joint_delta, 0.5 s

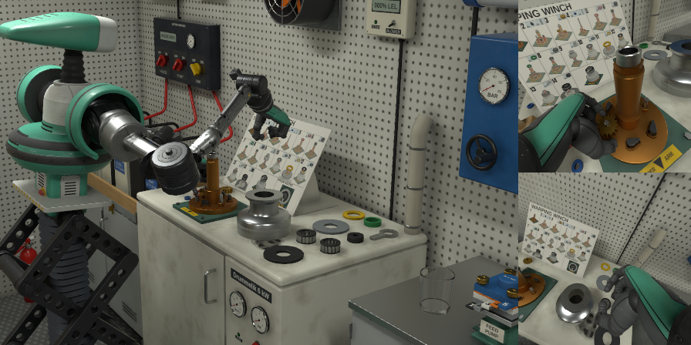R joints 10 77 20 117 88 -76 32, 450 -332 1115, 1 34 -94, 100 -1 0, 9, tips 18 30 106, 18 64 108, 7 43 74, -10 40 66, -21 39 59. L joints 59 52 -76 114 42 -44 68, 474 47 865, -7 -42 -90, -98 18 -1, 31, tips 15 -15 124, 15 -79 125, 6 -43 69, -10 -41 59, -21 -39 55. Torso joints 275. Base. Camera -666 -1875 1595, 55 78 -29, 82 -58 0

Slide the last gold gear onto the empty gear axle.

R500500500500500500499501t500499500i500500500m500500500r500500500l500500500 L570536533552567383478501t500500500i500499500m500499505r500501506l500500505 B500500500
